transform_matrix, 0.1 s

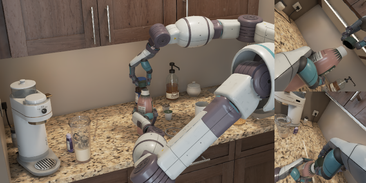R 619 386 280, -4 -11 -99, 74 67 -10, 34, tips 22 29 153, 29 83 155, 5 83 155. L 637 350 117, 69 -72 2, -72 -69 0, 40, tips 21 -30 151, 30 -95 152, 6 -86 153. Camera -915 1001 867, 87 -33 -36, -37 -93 -4
right matrix: -0.673 0.739 -0.039 0.619 0.738 0.666 -0.112 0.386 -0.057 -0.104 -0.993 0.280; gripper: 0.034; thumb: 0.022 0.029 0.153; index: 0.029 0.083 0.155; middle: 0.005 0.083 0.155
left matrix: -0.008 -0.725 0.689 0.637 0.014 -0.689 -0.725 0.350 1.000 0.004 0.016 0.117; gripper: 0.040; thumb: 0.021 -0.030 0.151; index: 0.030 -0.095 0.152; middle: 0.006 -0.086 0.153

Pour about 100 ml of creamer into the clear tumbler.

right matrix: -0.672 0.739 -0.038 0.619 0.738 0.666 -0.111 0.386 -0.057 -0.103 -0.993 0.276; gripper: 0.019; thumb: 0.026 0.072 0.137; index: 0.029 0.054 0.144; middle: 0.007 0.068 0.149
left matrix: -0.005 -0.724 0.689 0.637 0.013 -0.689 -0.724 0.351 1.000 0.005 0.013 0.116; gripper: 0.025; thumb: 0.028 -0.069 0.139; index: 0.029 -0.068 0.148; middle: 0.006 -0.078 0.150
